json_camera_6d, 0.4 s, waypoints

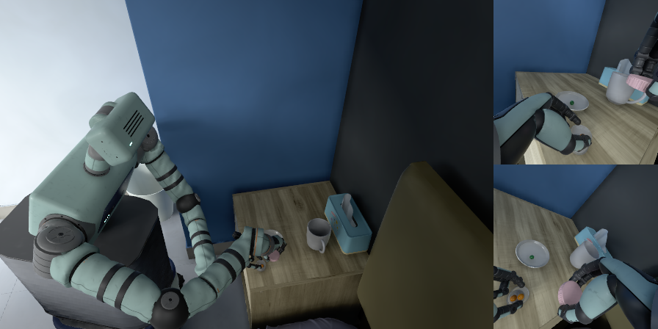R 88 300 1077, 3 75 66, 77 -43 47, 35, tips 12 15 105, 20 62 105, 6 63 105. L 45 352 1164, 86 45 25, -12 65 -75, 12, tips 13 -23 105, 12 -57 106, 5 -37 61. Base. Camera 1546, -3 -76 -65
{"right": {"position": [0.088, 0.300, 1.077], "rotation": [-0.635, -0.492, 0.595, 0.772, -0.433, 0.465], "gripper": 0.035, "thumb": [0.012, 0.015, 0.105], "index": [0.020, 0.062, 0.105], "middle": [0.006, 0.063, 0.105]}, "left": {"position": [0.045, 0.352, 1.164], "rotation": [0.500, -0.614, -0.610, -0.118, 0.650, -0.751], "gripper": 0.012, "thumb": [0.013, -0.023, 0.105], "index": [0.012, -0.057, 0.106], "middle": [0.005, -0.037, 0.061]}, "base": [0.000, 0.000, 0.000]}

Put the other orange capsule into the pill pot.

{"right": {"position": [0.088, 0.300, 1.076], "rotation": [-0.635, -0.492, 0.595, 0.772, -0.433, 0.465], "gripper": 0.020, "thumb": [0.012, 0.027, 0.103], "index": [0.020, 0.057, 0.105], "middle": [0.006, 0.057, 0.104]}, "left": {"position": [0.045, 0.350, 1.163], "rotation": [0.500, -0.614, -0.610, -0.118, 0.650, -0.751], "gripper": 0.022, "thumb": [0.013, -0.012, 0.105], "index": [0.012, -0.066, 0.106], "middle": [0.005, -0.036, 0.063]}, "base": [0.000, 0.000, 0.000]}
